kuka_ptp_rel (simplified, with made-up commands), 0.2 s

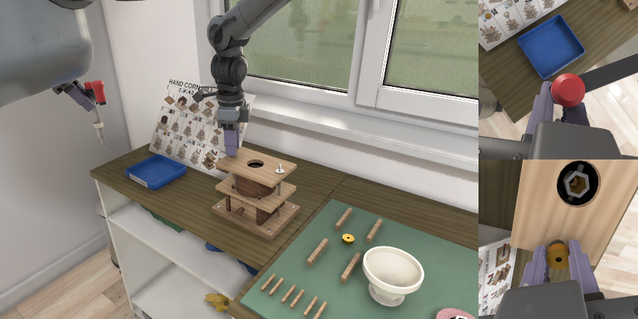R joints 93 32 -124 100 -58 -3 -120, 451 -190 960, -1 0 -100, -99 -12 1, 26. L joints 79 71 -100 115 -41 3 65, 453 239 1044, 23 -52 -82, -91 -42 0, 15. Torso joints 638. Base. Camera -299 -462 1366, 83 28 -49, 30 -95 -3

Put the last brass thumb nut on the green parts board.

R: PTP_REL {A1 1.41, A2 0.66, A3 0.53, A4 1.20, A5 -1.16, A6 0.73, A7 0.44}
R: GRIP(0.0)
L: GRIP(0.0)
